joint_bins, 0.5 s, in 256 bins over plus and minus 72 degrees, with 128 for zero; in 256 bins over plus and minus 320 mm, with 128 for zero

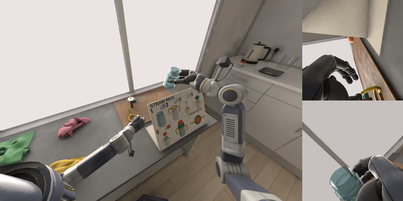R joints 15 49 -19 102 54 -68 67, 562 -16 400, 11 97 -20, 99 -11 2, 53, tips 15 14 124, 21 82 125, 4 82 125, -12 79 121, -27 78 109. L joints 79 37 -112 115 -14 -44 -12, 518 181 83, 73 44 -52, -56 82 -9, 27, tips 15 -26 124, 24 -67 126, 6 -68 125, -10 -40 66, -22 -39 59. Torso joints 534. Base. Head 10 40. Camera 117 15 625, 75 13 -65, 17 -99 0

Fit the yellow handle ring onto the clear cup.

128 128 128 128 128 128 128 102 128 128 128 128 128 128 128 128 128 128 128 128 128 128 128 123 130 136 115 132 139 129 43 128 128 128 128 129 128 128 129 128 128 128 128 128 128 128 128 128 128 128 128 128
